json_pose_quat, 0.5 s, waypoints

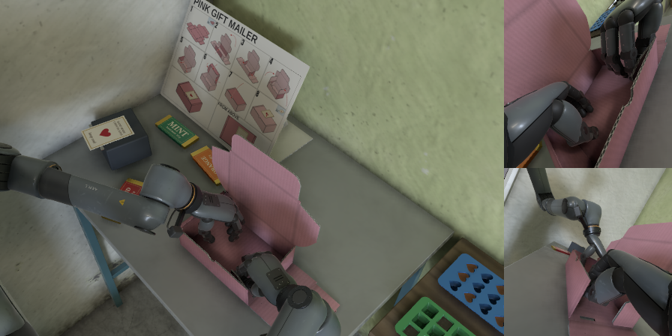R 500 -79 34, -4 60 -80, 24 78 57, 0, tips 16 40 123, 24 51 125, 6 50 124, -13 52 121. L 539 37 19, -1 0 -100, -89 46 1, 29, tips 17 -24 123, 26 -69 125, 6 -70 125, -15 -70 121. Base. Camera 138 -507 1024, 44 49 -75, 74 -68 0
{"right": {"position": [0.500, -0.079, 0.034], "rotation": [0.059, -0.108, -0.943, -0.310], "gripper": 0.000, "thumb": [0.016, 0.040, 0.123], "index": [0.024, 0.051, 0.125], "middle": [0.006, 0.050, 0.124], "ring": [-0.013, 0.052, 0.121]}, "left": {"position": [0.539, 0.037, 0.019], "rotation": [0.002, 0.519, -0.855, -0.002], "gripper": 0.029, "thumb": [0.017, -0.024, 0.123], "index": [0.026, -0.069, 0.125], "middle": [0.006, -0.070, 0.125], "ring": [-0.015, -0.070, 0.121]}, "base": [0.000, 0.000, 0.000]}

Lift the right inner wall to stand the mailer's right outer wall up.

{"right": {"position": [0.526, -0.135, 0.095], "rotation": [0.005, -0.112, -0.968, -0.225], "gripper": 0.040, "thumb": [0.016, 0.018, 0.124], "index": [0.026, 0.074, 0.125], "middle": [0.006, 0.075, 0.124], "ring": [-0.015, 0.073, 0.122]}, "left": {"position": [0.537, 0.039, 0.001], "rotation": [0.010, 0.519, -0.854, -0.016], "gripper": 0.045, "thumb": [0.016, -0.019, 0.124], "index": [0.028, -0.086, 0.127], "middle": [0.006, -0.073, 0.127]}}
